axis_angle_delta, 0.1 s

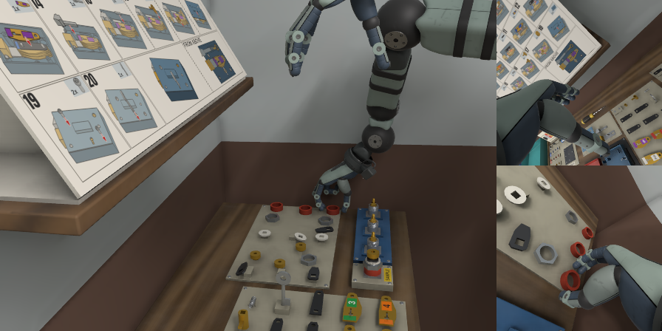R 457 -469 820, 0 0 -100, 94 -33 0, 40, tips 12 13 105, 20 65 105, 6 66 105, -8 34 55. L 487 21 1233, 0 0 -100, -100 0 0, 81, tips 13 10 103, 18 -89 104, 3 -89 105, -11 -90 102. Base. Camera 537 585 1320, 10 -93 -34, -99 -9 -6

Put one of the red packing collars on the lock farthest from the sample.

right position: -0.1 0.0 0.0; gripper: 3.5; thumb: 0.0 0.4 0.0; index: 0.0 -0.4 0.0; middle: 0.0 -0.4 0.0; ring: 0.0 0.0 -0.1
left position: 0.0 0.0 0.0
base: 0.0 0.0 0.0
